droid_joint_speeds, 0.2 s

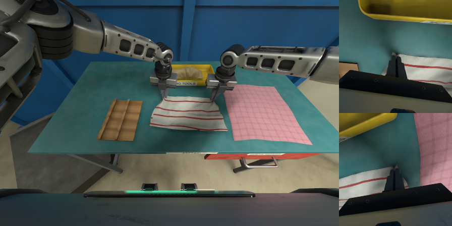R joints 87 41 -104 87 88 -74 51, 496 -216 883, 2 0 -100, -8 -100 0, 2. L joints 99 3 -128 67 -65 60 46, 514 24 882, 2 0 -100, -17 -99 0, 3. Torso joints 435. Base. Head 0 55. Camera 113 0 1297, 57 0 -82, 0 -100 0

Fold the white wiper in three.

[0.28, 0.29, -0.07, 0.65, -0.18, 0.04, 0.39, 1.00, 0.38, 0.26, 0.08, 0.88, -0.58, -0.20, 0.79, 0.95, 0.000, 0.000, 0.000, 0.00, 0.00, 0.00]
